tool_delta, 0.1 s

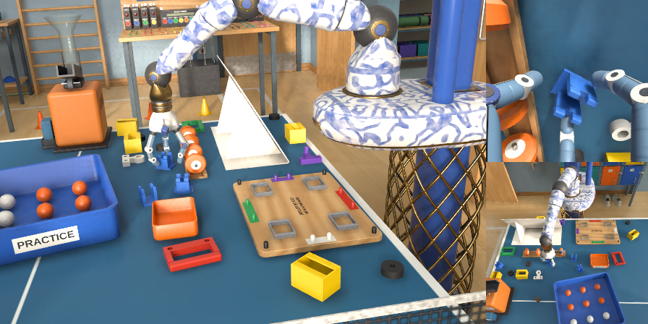R -250 534 1388, 0 100 1, -94 0 33, 61, tips 0 -39 147, 33 19 146, -33 19 146. Base. Camera 566, -2 37 93, 100 5 0

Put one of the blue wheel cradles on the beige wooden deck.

R500500500500500500491t500500500i492495501m508495501 B500500500
